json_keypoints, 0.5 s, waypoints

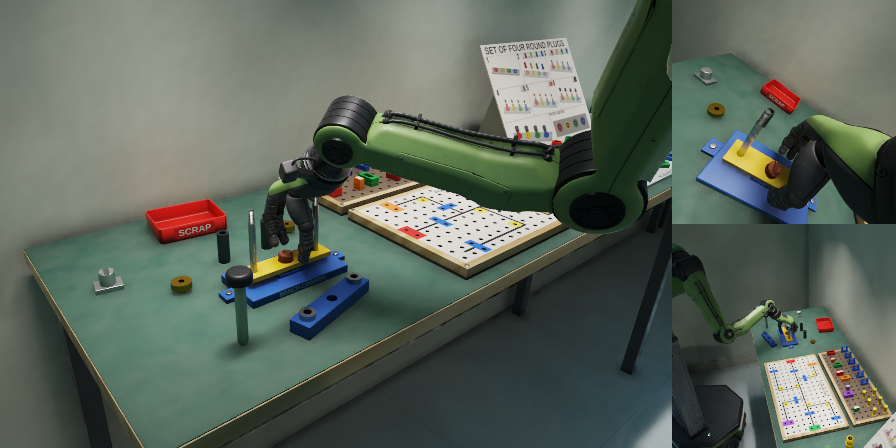R 485 -340 811, 1 1 -100, 82 -58 0, 51, tips 15 14 124, 24 80 125, 7 79 125, -10 41 66. Base. Camera 208 303 1174, 28 -86 -42, -95 -32 2
{"arm": {"points": [484.5, -341.2, 930.7, 456.2, -319.8, 810.7, 514.0, -360.8, 810.7], "thumb": [14.8, 13.8, 124.2], "index": [23.9, 79.8, 125.3], "middle": [6.7, 79.5, 124.8], "ring": [-9.9, 40.5, 65.7]}, "base": [0.0, 0.0, 0.000]}

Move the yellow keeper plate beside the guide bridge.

{"arm": {"points": [489.3, -334.5, 910.6, 466.4, -318.7, 790.6, 513.0, -347.9, 790.5], "thumb": [14.9, 22.1, 124.3], "index": [23.9, 70.2, 125.3], "middle": [6.6, 71.8, 124.8], "ring": [-9.9, 40.5, 65.8]}}
